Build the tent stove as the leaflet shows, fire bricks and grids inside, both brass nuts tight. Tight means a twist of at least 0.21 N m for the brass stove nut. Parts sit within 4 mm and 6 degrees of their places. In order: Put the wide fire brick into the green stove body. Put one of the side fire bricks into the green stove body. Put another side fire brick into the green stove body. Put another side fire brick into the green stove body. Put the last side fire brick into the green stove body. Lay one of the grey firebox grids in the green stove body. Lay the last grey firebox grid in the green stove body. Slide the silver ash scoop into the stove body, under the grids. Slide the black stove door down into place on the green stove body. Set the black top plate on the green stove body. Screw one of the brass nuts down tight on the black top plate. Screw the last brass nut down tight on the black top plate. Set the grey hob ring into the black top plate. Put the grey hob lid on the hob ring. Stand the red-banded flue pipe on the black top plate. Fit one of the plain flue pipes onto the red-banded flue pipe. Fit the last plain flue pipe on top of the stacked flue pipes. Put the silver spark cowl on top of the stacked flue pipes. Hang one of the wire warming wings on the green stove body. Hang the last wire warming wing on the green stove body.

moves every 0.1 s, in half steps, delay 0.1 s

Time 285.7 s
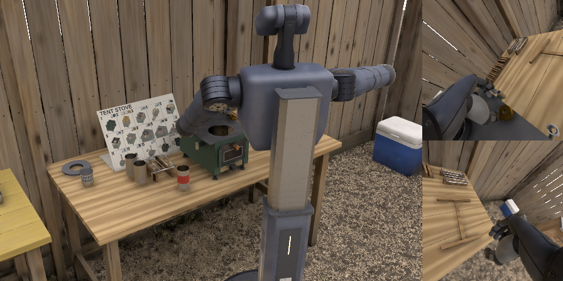C527 R617714751499600501535500593028t515525624i521568625m504569625r487569622l472571609e674648682 L519722753499599512510512401034t512476624i524426626m506427625r490460566l479461560e474696660

L527498511t504498500
L525500501t501506501
L522500494t499508502
L516502488t499509501
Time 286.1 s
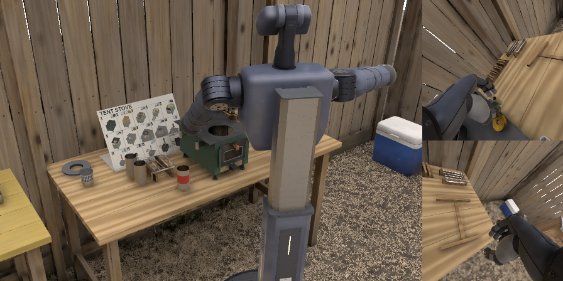C527 R618714751499600501536500593028t515525624i521568625m504569625r487569622l472571609e674648682 L525722755499599513510513401030t516472623i524426626m506427625r490460566l479461560e478695663

L513502481t499510501
L506504475t499511501
L494504474t498513502
L482504475t496514502
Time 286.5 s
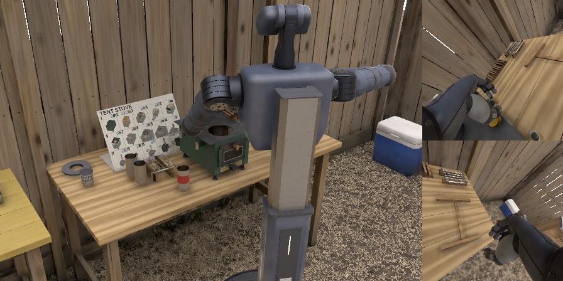C527 R618714752499600501536500593028t515525624i521568625m504569625r487569622l472571609e674648682 L527722752499599513510513401031t519473623i524426626m506427625r490460566l479461560e479696662

L470504483t493513501
L464504495t491509500
L462504505t489503499
R496500502 L468502513t489496499
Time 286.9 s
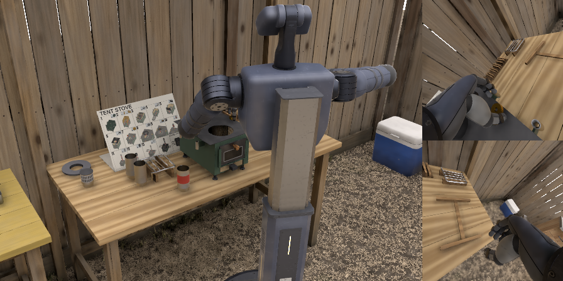C527 R618714751499600501536500593028t515525624i521568625m504569625r487569622l472571609e674648681 L523722749499599512510512401050t519492625i524426626m506427625r490460566l479461560e475697659

R498500501 L479502521t492491499
L496500524t497490499
L508500521t502492500e508488516
L517498516t506494501
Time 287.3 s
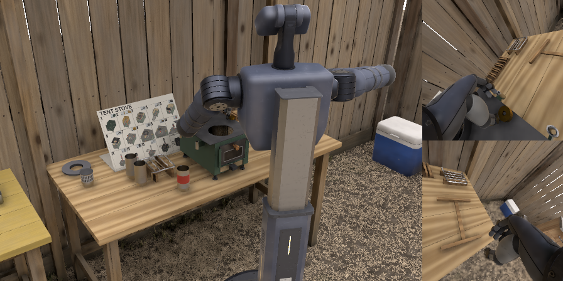C527 R617714751499600501535500594028t515525624i521568625m504569625r487569622l472571609e674648682 L520723753499599512510512401042t508484624i524426626m506427625r490460566l479461560e474696660

L521498512t508496501
L528500502t509497501
L531500496t510500501
L523502493t510504501
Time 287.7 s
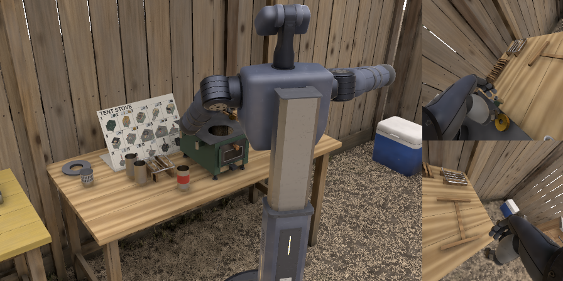C527 R617714751499600501535500594028t515525624i521568625m504569625r487569622l472571609e674648682 L523722756499599513510513401032t511473624i524426626m506427625r490460566l479461560e477695663

R502500499 Lt507507501
Lt503507500
Lt500506500
Lt498506500
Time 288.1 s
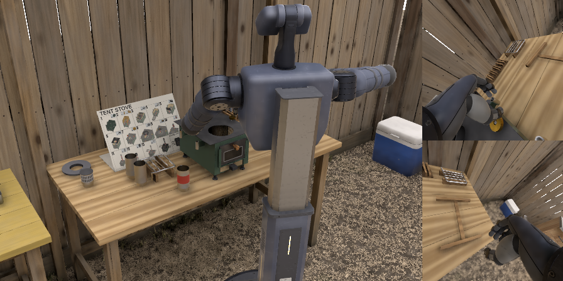C527 R618714751499600501536500593028t515525624i521568625m504569625r487569622l472571609e674648682 L526722755499599513510513401035t521477624i524426626m506427625r490460566l479461560e479695663

L504502489t497506500
L508502480t496507500
L501502475t495507501
L492502475t494507501
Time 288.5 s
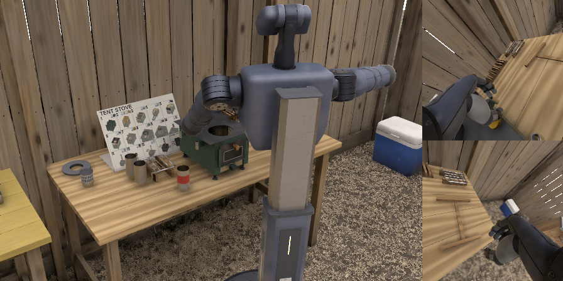C527 R618714751499600501536500593028t515525624i521568625m504569625r487569622l472571609e674648682 L527722753499599513510513401036t520478624i524426626m506427625r490460566l479461560e479696662

L481502478t493506501
L473502486t493505500
L467502496t491502500
L465502506t490498499
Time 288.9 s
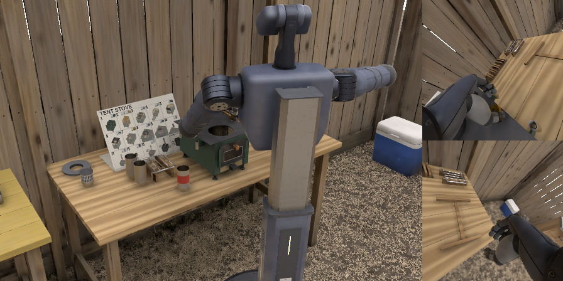C527 R618714751499600501536500593028t515525624i521568625m504569625r487569622l472571609e674648682 L525722749499599512510512401046t520488625i524426626m506427625r490460566l479461560e476697660

L467502515t490493499
L478500524t493488499
L494498525t498487499
L506500522t502491499
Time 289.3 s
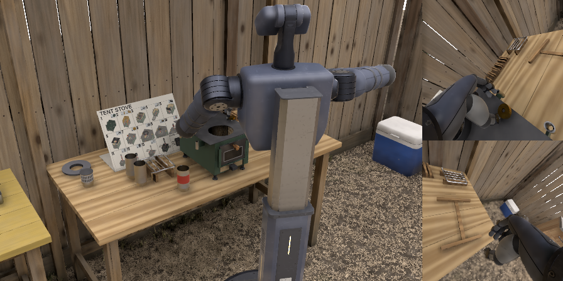C527 R617714751499600501535500594028t515525624i521568625m504569625r487569622l472571609e674648682 L519723752499599512510512401041t509483624i524426626m506427625r490460566l479461560e474696659

L517498516t505497500
L523498511t507500501
L526500503t508502501
L529502495t509503501
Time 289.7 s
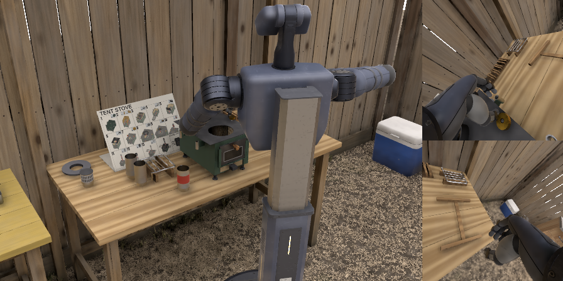C527 R617714751499600501535500594028t515525624i521568625m504569625r487569622l472571609e674648682 L522722756499599512510513401034t509475623i524426626m506427625r490460566l479461560e477695662

L525502484500500500500t508506501
L517504476t507508502
L505504473t504510502
L494504474t501510501e482504486
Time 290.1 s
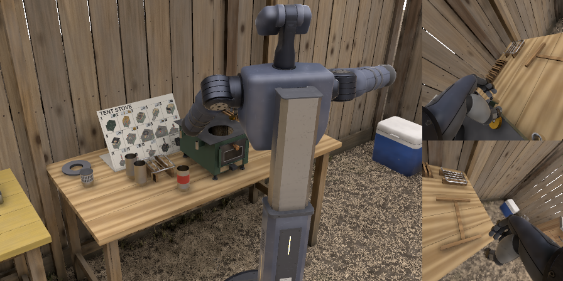C527 R618714751499600501536500593028t515525624i521568625m504569625r487569622l472571609e674648682 L527722753499599513510513401033t520475624i524426626m506427625r490460566l479461560e479696662

L482504480t497509501
L473502486t495505500
L471502494
L466502503t491501500
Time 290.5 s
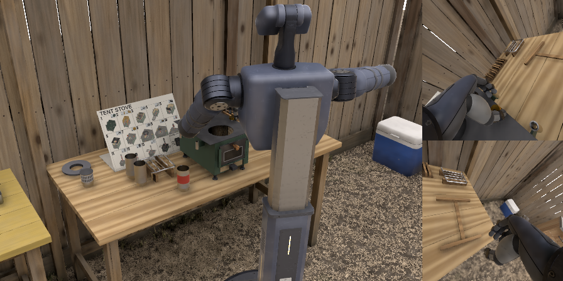C527 R618714751499600501536500593028t515525624i521568625m504569625r487569622l472571609e674648681 L525723749499599513510513401044t524486625i524426626m506427625r490460566l479461560e476697660

L467502514t490496500
L473502522t489490499
L489502527t490484499
L504500527t496483498
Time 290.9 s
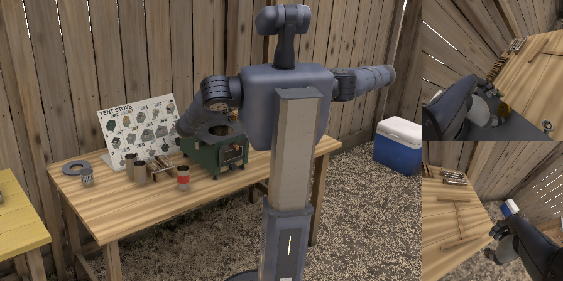C527 R617714751499600501535500594028t515525624i521568625m504569625r487569622l472571609e674648682 L519723751499599512510512401048t512490625i524426626m506427625r490460566l479461560e473696659

L518498520t500488499
L526498512t503492499
L525500501t505497500
L523500493t505500501
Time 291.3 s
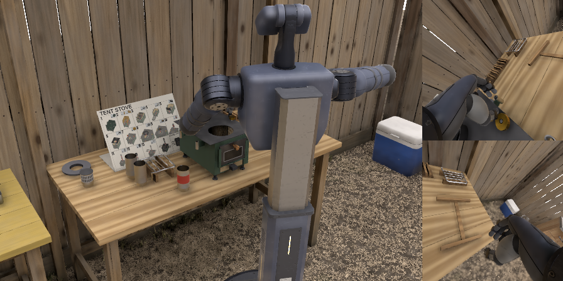C527 R617714751499600501535500593028t515525624i521568625m504569625r487569622l472571609e674648682 L523723756499599512510513401031t510473623i524426626m506427625r490460566l479461560e477695662

L518502487t505504501
L516504482t505507502
L506504475t503509502
L496504473t502511502
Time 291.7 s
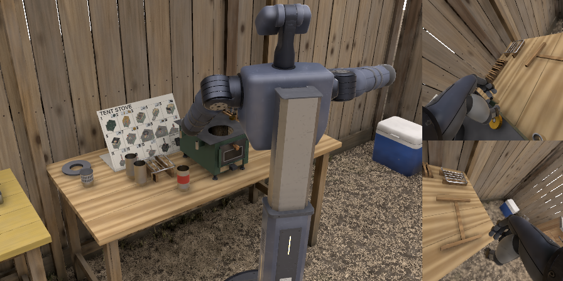C527 R617714752499600501536500593028t515525624i521568625m504569625r487569622l472571609e674648682 L527722753499599513510513401028t516470623i524426626m506427625r490460566l479461560e479696662

L483504477t499513502
L471504485t496514502
L465504492t493512501
L461504501t490510500
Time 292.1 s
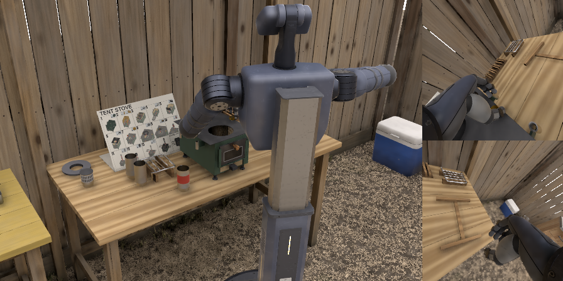C527 R618714751499600501536500593028t515525624i521568625m504569625r487569622l472571609e674648681 L525723749499599513510513401039t525480625i524426626m506427625r490460566l479461560e476697660

L462504514
L471502523t488495499
L489500527t490488499
L506500526t494486499
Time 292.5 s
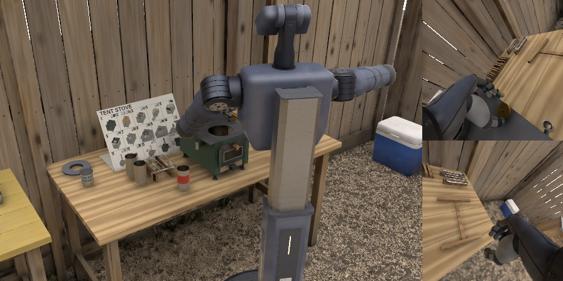C527 R617714751499600501535500594028t515525624i521568625m504569625r487569622l472571609e674648682 L519723752499599512510512401050t512492624i524426626m506427625r490460566l479461560e474697659

L518498520t499488500
L523498511t503491500
L526498503t506493500e511496510
L527500496t508497501
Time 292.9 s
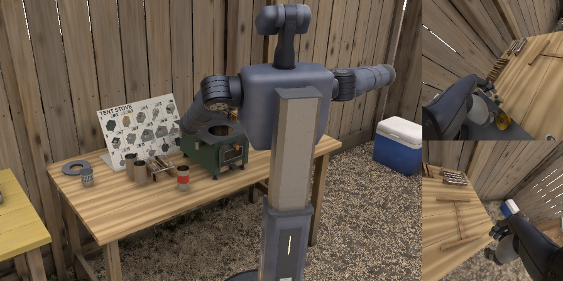C527 R617714751499600501535500594028t515525624i521568625m504569625r487569622l472571609e674648682 L522723755499599512510513401034t506476623i524426626m506427625r490460566l479461560e477695662

L517502494t509502501
L509502496t508505502
Lt506507501
Lt503507501
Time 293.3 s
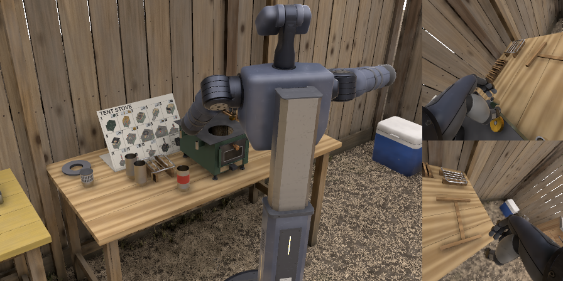C527 R618714751499600501536500593028t515525624i521568625m504569625r487569622l472571609e674648682 L526723755499599512510513401032t516474624i524426626m506427625r490460566l479461560e479695663

L498502496t502508501
L504502489t500508501
L508502480t499509501
L503502474t498510501
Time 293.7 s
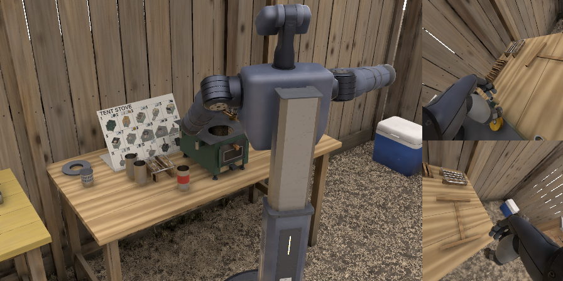C527 R617714751499600501536500593028t515525624i521568625m504569625r487569622l472571609e674648682 L527723754499599513510513401033t519475624i524426626m506427625r490460566l479461560e479695663

L492502475t497510501
L480502481t495509500
L472500487t494506500
L467502496t491503499
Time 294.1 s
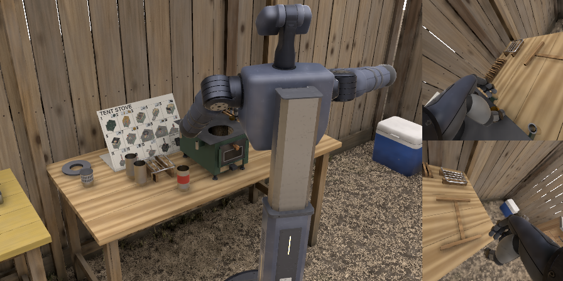C527 R618714751499600501536500593028t515525624i521568625m504569625r487569622l472571609e674648682 L526723750499599513510513401043t522484625i524426626m506427625r490460566l479461560e477697660

L464502504t490499499
L469500515t489493499
L480500523t492488499
L492498526t497487499
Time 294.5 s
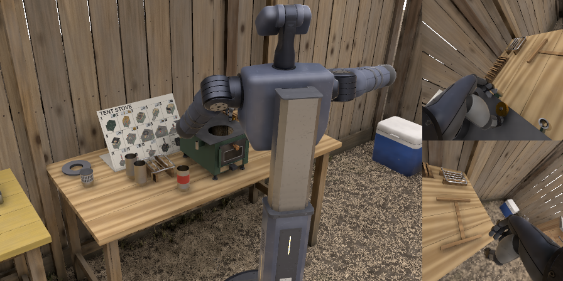C527 R617714751499600501535500594028t515525624i521568625m504569625r487569622l472571609e674648682 L520723750499599512510512401049t511490624i524426626m506427625r490460566l479461560e474697659

L506498522t501489500
L515498517t503493500
L523498511t504495500
L526500503t506498501
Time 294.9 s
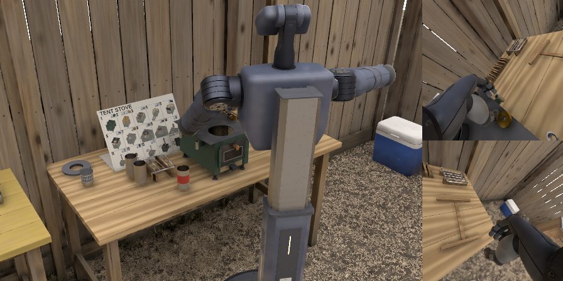C527 R617714751499600501535500593028t515525624i521568625m504569625r487569622l472571609e674648682 L521723755499599512510512401034t509476623i524426626m506427625r490460566l479461560e476695661

L526502494t506501501
L520502486t506504501
L515502480t505507501
L506502475t504509501
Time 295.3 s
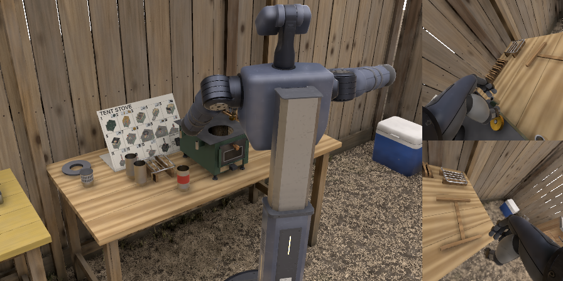C527 R618714752499600501536500593028t515525624i521568625m504569625r487569622l472571609e674648682 L526723754499599513510513401029t515471623i524426626m506427625r490460566l479461560e479696662

L494504474t502511502
L482504480t498512502
L473504484t495512501
L468504493t492510500e473496490
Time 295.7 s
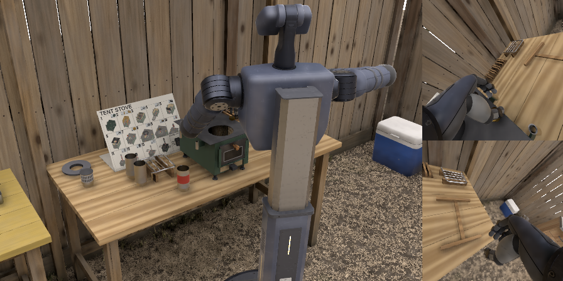C527 R618714751499600501536500593028t515525624i521568625m504569625r487569622l472571609e674648682 L526722750499599513510513401036t524478625i524426626m506427625r490460566l479461560e477697660

L461504503
L462502514t489501500
R496500502 L472502520t489493500
L488500526t491487499
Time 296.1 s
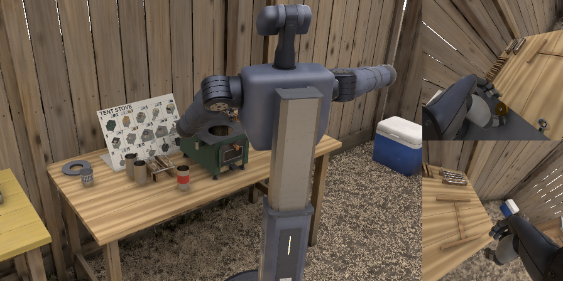C527 R617714751499600501535500593028t515525624i521568625m504569625r487569622l472571609e674648682 L521723750499599512510512401052t516494625i524426626m506427625r490460566l479461560e474697659

L504500527t496485499
L518498520t500488499
L524498513t503492500
L525500501t506496500
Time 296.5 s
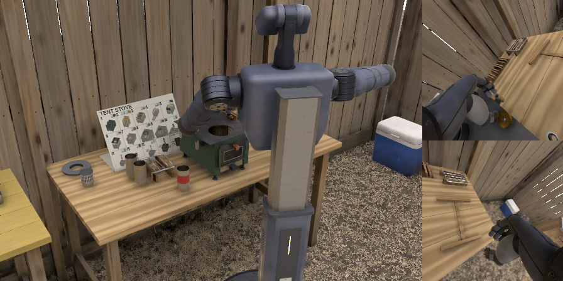C527 R617714752499600501535500594028t515525624i521568625m504569625r487569622l472571609e674648682 L521723755499599512510512401036t507478623i524426626m506427625r490460566l479461560e475695661

L526500494t506499501
L522502485t507502501
L515502480t506505501
L504502476t504508501
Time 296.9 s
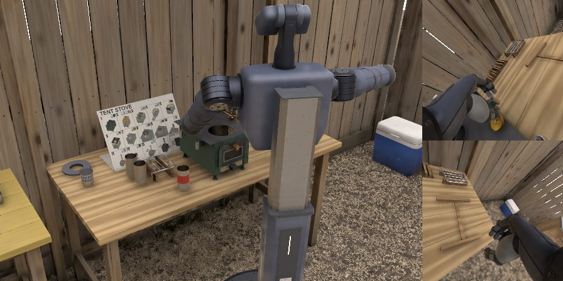C527 R617714752499600501536500593028t515525624i521568625m504569625r487569622l472571609e674648682 L526723754499599513510513401029t514471623i524426626m506427625r490460566l479461560e479695663

L495502476t502510501
L491504482t499512502
Lt496514502
Lt494516502
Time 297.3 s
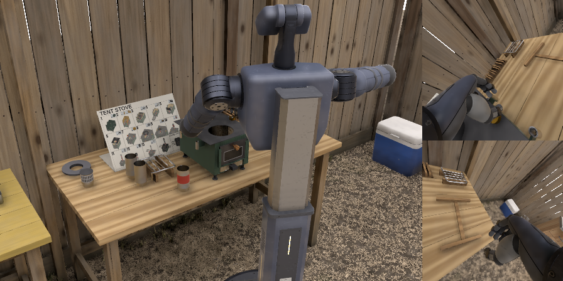C527 R618714752499600501536500593028t515525624i521568625m504569625r487569622l472571609e674648682 L527722751499599513510513401029t521471623i524426626m506427625r490460566l479461560e478697661

Lt492517502
Lt491518502
Lt490518501
L487506491t489518500
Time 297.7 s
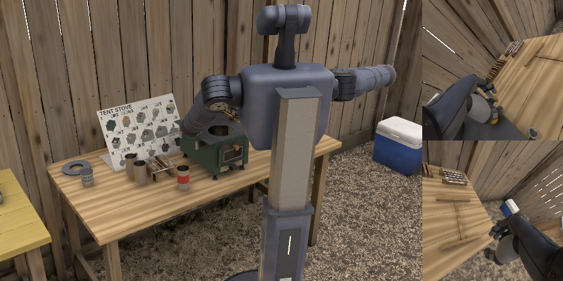C527 R618714752499600501536500593028t515525624i521568625m504569625r487569622l472571609e674648682 L527722751499599513510513401034t521475624i524426626m506427625r490460566l479461560e478697661

L479506488t488517500
L467506487t486516500
L461506492t484516499
L455506499t481515499
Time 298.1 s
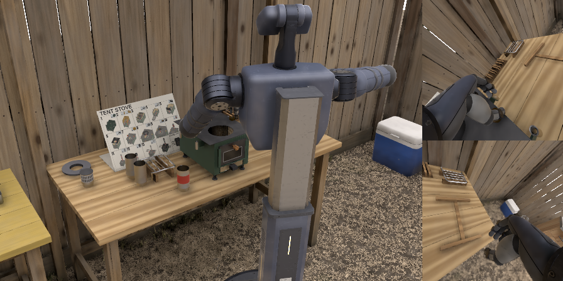C527 R618715752499600500536500593028t515525624i521568625m504569625r487569622l472571609e674648682 L526722750500599513510513401038t524479625i524426626m506427625r490460566l479461560e476697660

L454506506t480515499
L452508507t478513499
L446508494t473510499
R490496498 L447510477495500504500t470507499
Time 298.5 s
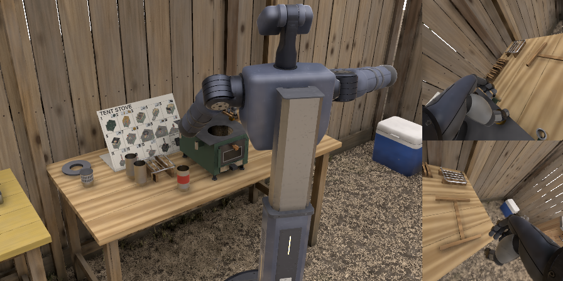C527 R619715751499600501536500593028t515525624i521568625m504569625r487569622l472571609e674648681 L523722752501599513511513401045t532486624i524426626m506427625r490460566l479461560e475697660

R490496498 L461512463489502505500t465505499
R490496498501498497500 L479522461485504505500t463503498e483498492
L514524478485504501500t481497497
R504502503500500500500 L533504495487502500500t508491501
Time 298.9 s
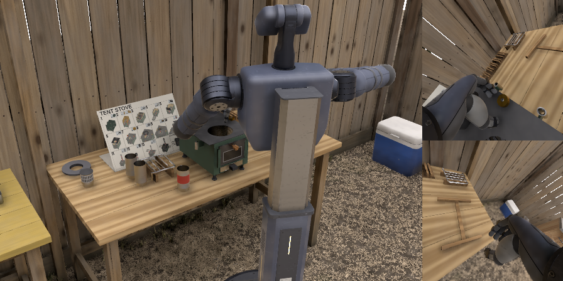C527 R616714751500600501534499594028t515525624i521568625m504569625r487569622l472571609e674648682 L518724745500600505511505401048t499490623i524426626m506427625r490460566l479461560e471697657

R511504499 L536500501t516491502
R510500498 L521498501t515494502
Lt507497500
R493498499
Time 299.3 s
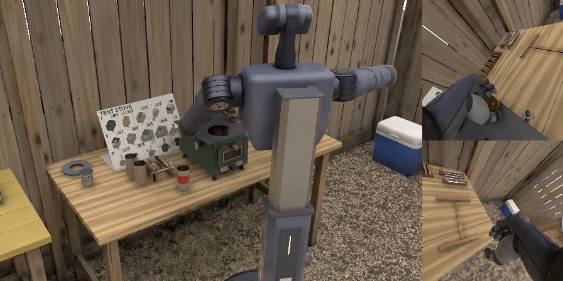C527 R618714751499600501535499594028t515525624i521568625m504569625r487569622l472571609e674648681 L525724745500600501510501401039t514481625i524426626m506427625r490460566l479461560e475696660

L495500498
R498502501 L497500499
hold
hold
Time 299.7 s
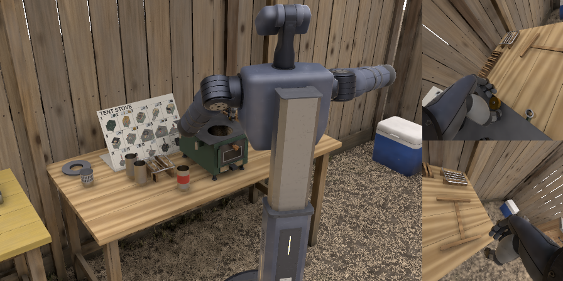C527 R617714751500600501535499594028t515525624i521568625m504569625r487569622l472571609e674648681 L524724745500600501510501400038t514480624i524426626m506427625r490460566l479461560e475696660

L496500497500502500500
L496500495
hold
hold
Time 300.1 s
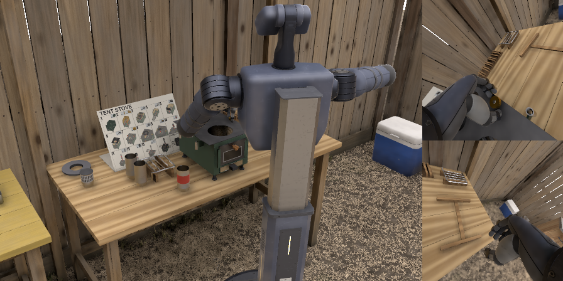C527 R617714751500600501535499594028t515525624i521568625m504569625r487569622l472571609e674648681 L523724744500600501509501400038t514480624i524426626m506427625r490460566l479461560e475696660

Lt501498500i500504500m500503500
Lt501490500i500512500m500511500
Lt500489500i500513500m500512500
Lt500489500m500512500
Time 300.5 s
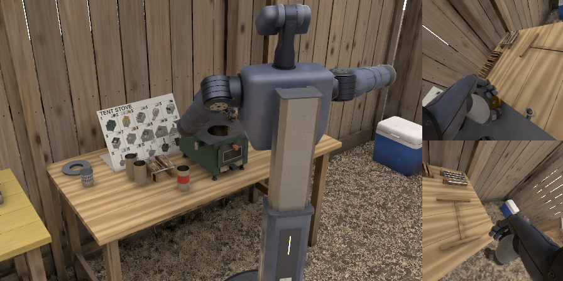C527 R617714751500600501535499594028t515525624i521568625m504569625r487569622l472571609e674648681 L524724744500600501509501400026t515475624i524434626m506434626r490460566l479461560e475696660

Lt500497499i499503499m500502499
Lt502483494i498510496m500508495r500500498l500500498
Lt503469487i497516493m500514492r500500497l501500497
Lt504463483i497519492m499517491
R500498500 Lt504464484r500500497l501499497
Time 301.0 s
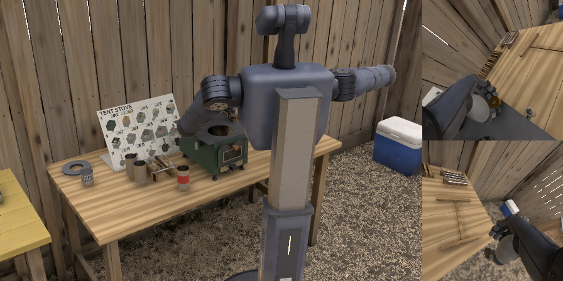C527 R617714751500600501535499594028t515525624i521568625m504569625r487569622l472571609e674648682 L524724744500600501509501400020t515472624i524437625m506437625r490460564l479461558e475696660

L500498500500512500500i496519493m499518492r500500497
L500498500500526500500l500500498
L498498501500532500500r500500497l500500498
L498498501500534500500
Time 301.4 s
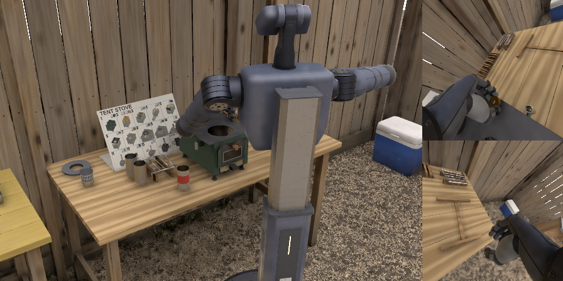C527 R618714751500600501535499594028t515525624i521568625m504569625r487569622l472571609e674648682 L524724744500600500500500400019t516471624i524437625m504437625r490460561l479460555e473696659

L500498500500536500500i497521492m501516492r500499497l500499498
L500498500500536500500
L502498499500534500500t498465485m501514493l500499498
L502498499500534500500t496465484r499499499
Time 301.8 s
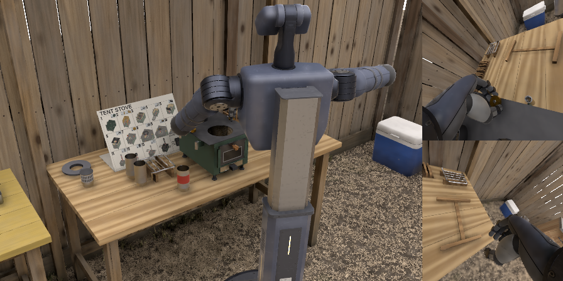C527 R617714751500600501535499594028t515525624i521568625m504569625r487569622l472571609e674648682 L523724744499600500474500403018t521471624i524436626m504440624r491459557l479460552e468693659

L504498498500536500500
L504498498500536500500t494465484r499499499l500499499
L502498499499536498500
L502498499499536498500t492465484r500499499
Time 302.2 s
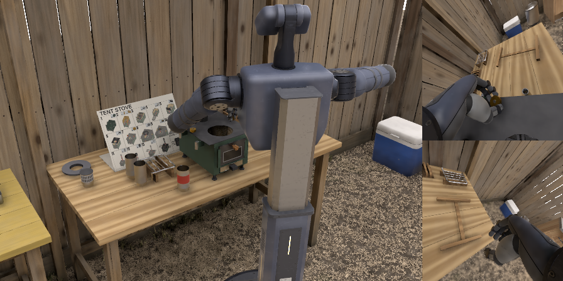C527 R617714751500600501535499594028t515525624i521568625m504569625r487569622l472571609e674648682 L523724744499600501451500413018t522471624i525436626m504440624r490458556l478459551e465691660

L502498499500536500500
L504498498500536500500t490466484
L504498498500526500500
Lt489466484m501515492
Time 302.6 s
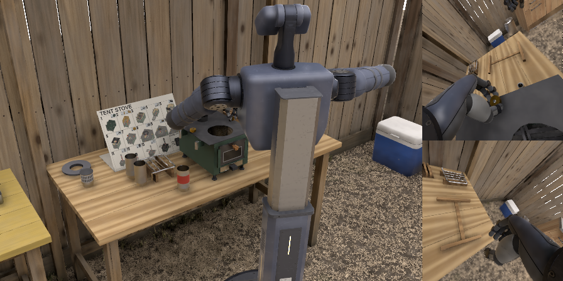C527 R617714751500600501535499594028t515525624i521568625m504569625r487569622l472571609e674648682 L524724744500600500431500428017t523470624i525438626m504439625r490457556l478458551e464688661

L496498502t489466484i496517493m501516492
hold
Lt488466484
hold
hold
Lt487466484i498518493
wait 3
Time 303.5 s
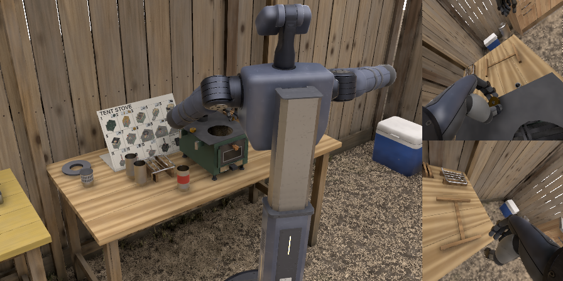C527 R618714751500600501535499594028t515525624i521568625m504569625r487569622l472571609e674648681 L524724744500600500428500431017t520470624i524439625m505437625r490457556l478458551e464688662

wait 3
L495498503501504502500
L495498503501512502500i498517493
L495498503500522500500
L495498503500528500500
L494498505501530502500i496512495m501518491
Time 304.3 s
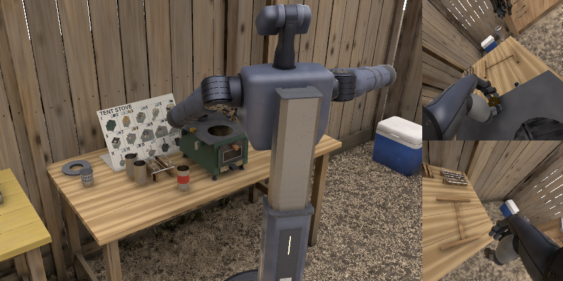C527 R618714751500600501535499594028t515525624i521568625m504569625r487569622l472571609e674648682 L524724743500600500422500437016t520470624i525442625m505437625r490457556l478458551e464687663

L489498510501528502500i497506498m500519491
L490498511500526500500
L488498512503516501500
L490498516503506501500t501468485i498511495m498518491
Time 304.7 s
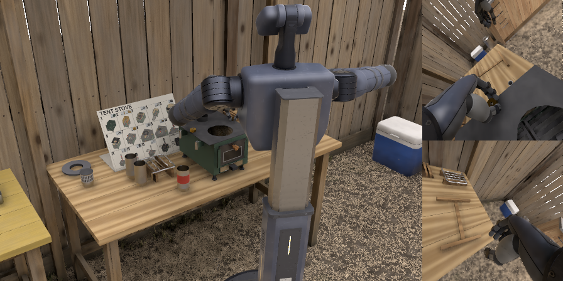C527 R618714751499600501535499594028t515525624i521568625m504569625r487569622l472571609e674648681 L525724742500600499411500455012t518468623i523446623m507436625r490457556l478458551e466685665

L490498516
hold
L487498515501496502500t497482492i499507497m500514494
L484498514501484502500t496503501i500502499m501503499
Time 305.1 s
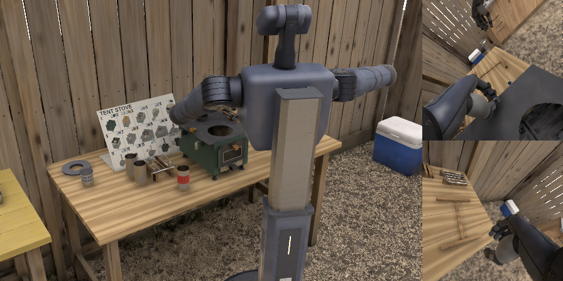C527 R618714751499600501535499594028t515525624i521568625m504569625r487569622l472571609e674648681 L525724742501600500409501458000t525454619i523448622m505439624r490457556l478458550e466685665

L484498512501470502500t497510504i500499500m501497501
L485498510501464502500t496511504i499498500m500496501e482502486
L486500507501466502500t495512503i499498499m500495500
L486502504501478502500t494512502i500497499m500494500
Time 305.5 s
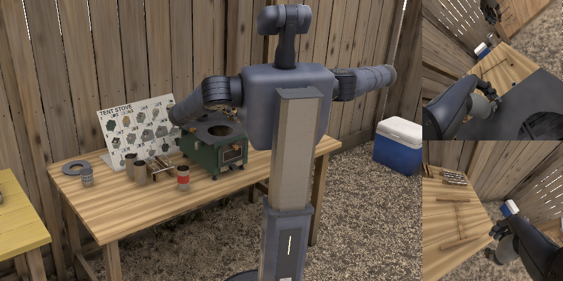C527 R618714751499600501535499594028t515525624i521568625m504569625r487569622l472571609e674648681 L525724743500600500417500444002t528457620i523444624m505436625r490457556l478458550e465686664

L486502504501488502500t490522504i501486501m500491500r500501504l500502504
L486504504500476500500t488525504i501482502m500494500l500501503
L491506504500462500500t486523503i500484502m501497500r500502507l501502505
L498504501500470500500t492508501i500495501m501499500r500500504
